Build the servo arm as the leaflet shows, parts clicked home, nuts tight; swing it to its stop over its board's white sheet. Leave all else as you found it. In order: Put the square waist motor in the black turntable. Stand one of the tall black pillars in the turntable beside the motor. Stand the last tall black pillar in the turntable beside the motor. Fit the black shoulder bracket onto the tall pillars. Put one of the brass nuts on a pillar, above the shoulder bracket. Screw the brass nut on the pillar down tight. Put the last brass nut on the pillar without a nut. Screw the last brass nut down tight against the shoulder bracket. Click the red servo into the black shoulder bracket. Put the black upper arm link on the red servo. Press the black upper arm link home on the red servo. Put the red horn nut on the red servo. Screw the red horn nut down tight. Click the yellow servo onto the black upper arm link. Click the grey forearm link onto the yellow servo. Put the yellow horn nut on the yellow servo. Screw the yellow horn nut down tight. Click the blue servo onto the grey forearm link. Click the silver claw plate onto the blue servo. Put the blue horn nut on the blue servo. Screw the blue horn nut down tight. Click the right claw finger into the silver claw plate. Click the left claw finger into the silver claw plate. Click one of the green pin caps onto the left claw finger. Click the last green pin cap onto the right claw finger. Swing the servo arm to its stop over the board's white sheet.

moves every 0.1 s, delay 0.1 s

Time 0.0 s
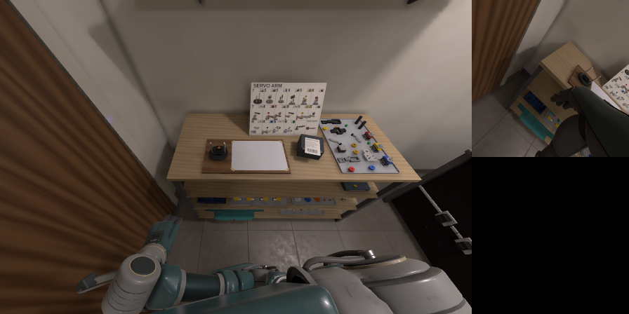C552 R445643275500600500481500598096t515488623i521606624m504606625r487607622l472604602e519640245 E490552

R500500499
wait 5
B501498501
B503493504
B505484509
B508475513
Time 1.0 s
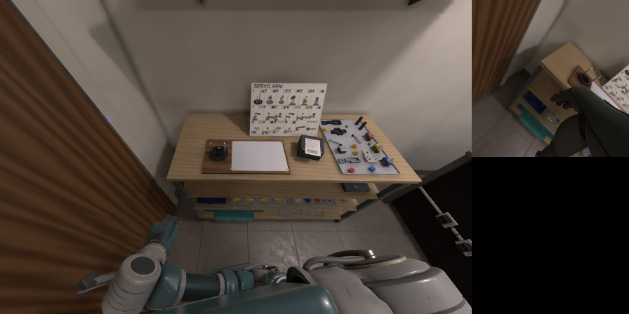C552 R445643275501600501481500598096t515488623i521606624m504606625r487607622l472604602e519640245 E490552

B511468517
B514461521
B517455524
B519450527
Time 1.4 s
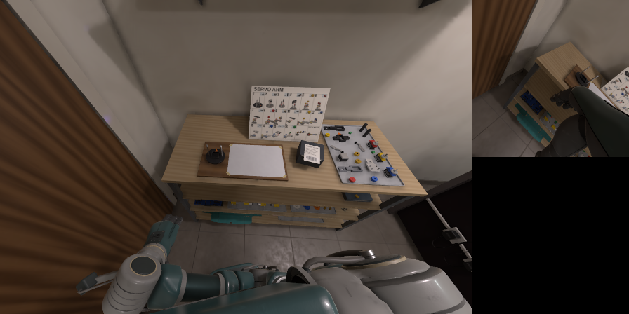C552 R445643275500600501481499598096t515488623i521606624m504606625r487607622l472604602e517640244 E490552

B520447529
B521444531
B521442532
B522441533
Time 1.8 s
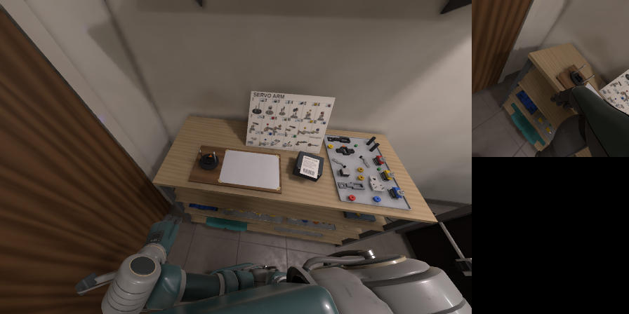C552 R445643275500600501481500598096t515488623i521606624m504606625r487607622l472604602e516640243 E490552

B522441532
B521443531
B520446530
B518450528
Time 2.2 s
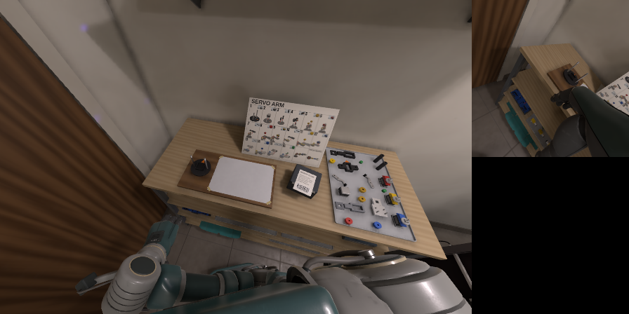C552 R445643275500600500481500598096t515488623i521606624m504606625r487607622l472604602e516640243 E490552

B517455525
B514460521
B512467518
B509474514
